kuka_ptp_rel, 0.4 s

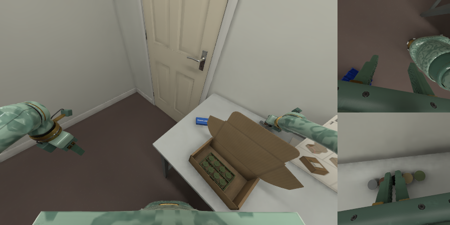R joints 53 61 -74 58 54 -38 73, 541 -636 830, 50 -40 -77, -63 -78 0, 8. L joints 1 66 1 128 113 -127 59, 326 388 954, 0 0 -100, -35 -94 0, 60. Torso joints 365. Base. Head 0 49. Camera 135 1 1399, 66 0 -75, 0 -100 0

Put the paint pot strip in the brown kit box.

R: PTP_REL {A1 -4.87, A2 5.49, A3 1.68, A4 16.03, A5 -8.70, A6 -7.54, A7 16.23}
R: GRIP(8.9)
L: PTP_REL {A1 -0.03, A2 -0.03, A3 0.04, A4 -0.05, A5 -0.01, A6 0.00, A7 -0.07}
